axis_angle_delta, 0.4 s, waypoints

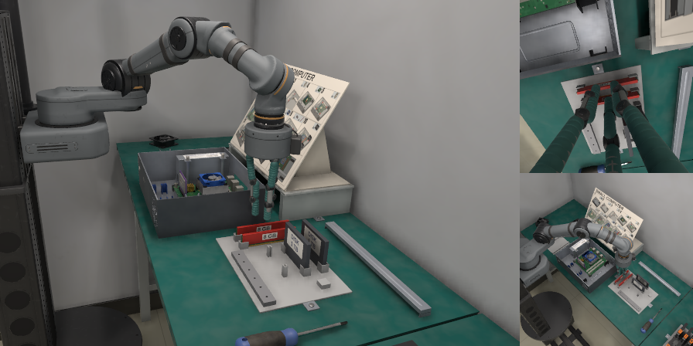R 461 -407 69, 1 1 -100, 87 50 1, 23. Base. Camera 101 -1214 491, 37 86 -35, 93 -37 5

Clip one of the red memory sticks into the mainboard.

position: -0.1 0.1 -2.8; rotation: -1.00 0.07 0.00 0.7
base: 0.0 0.0 0.0
